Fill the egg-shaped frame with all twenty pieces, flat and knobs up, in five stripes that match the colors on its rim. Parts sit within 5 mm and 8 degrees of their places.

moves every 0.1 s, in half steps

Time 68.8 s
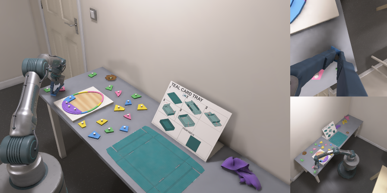C535 R347742610469595499405469493010e368645522

R517452487500518500500
R533458480500534500500
R552472465500556500500
R570486455498574499500
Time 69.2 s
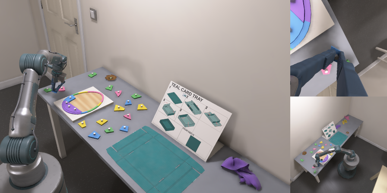C535 R354734605469595506407469518011e371635514

R580494449499586497500
R584496447499590497500
R587496446499590497500
R587496444499592497500
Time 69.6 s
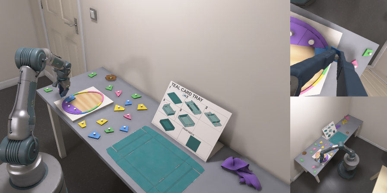C535 R371734594479595523438469572011e376621499

R588498442499592497500
R589498441498592496500
R591498442497590498500
R589498441498590499500
